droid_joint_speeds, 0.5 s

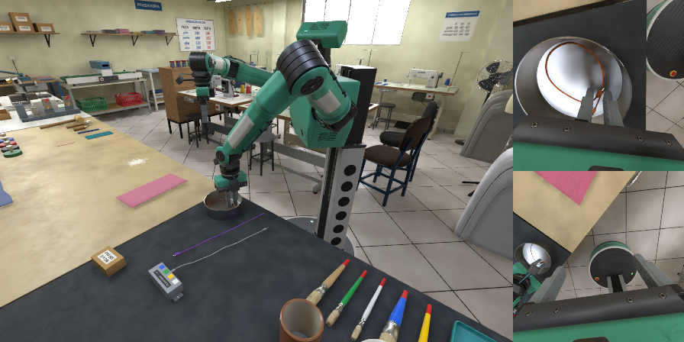R joints 107 6 -87 79 -74 98 -105, 573 74 1145, 0 0 -100, 0 -100 0, 110. L joints -48 137 16 117 -76 41 157, 487 349 882, 0 0 -100, -95 -33 0, 16. Torso joints 624. Camera 500 1119 1425, -12 -88 -47, -99 14 0

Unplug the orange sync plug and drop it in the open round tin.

[0.00, 0.00, 0.00, 0.00, 0.00, 0.00, 0.00, 0.00, 0.22, -0.05, 0.01, 0.04, 0.16, 0.18, -0.12, 0.86, 0.000]
